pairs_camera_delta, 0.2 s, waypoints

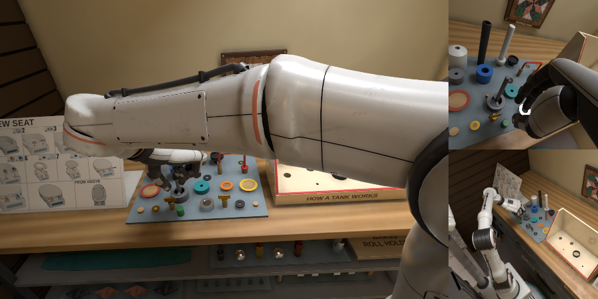R -136 83 595, -6 75 65, 63 -48 61, 18, tips 22 48 176, 33 88 178, 9 86 177, -14 57 93, -30 56 84. Base. Camera 531, -5 -84 -54

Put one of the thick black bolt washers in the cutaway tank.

position x=-1 y=-24 z=-9 rotation rx=-1.6 ry=-6.0 rz=-6.1 grip=+2 thumb thumb_x=+0 thumb_y=-2 thumb_z=+0 index index_x=+0 index_y=-1 index_z=+0 middle middle_x=+0 middle_y=+0 middle_z=+0 ring ring_x=+0 ring_y=+0 ring_z=+0 little little_x=+0 little_y=+0 little_z=+1 | base forward=+0 left=+0 turn_left=+0.0
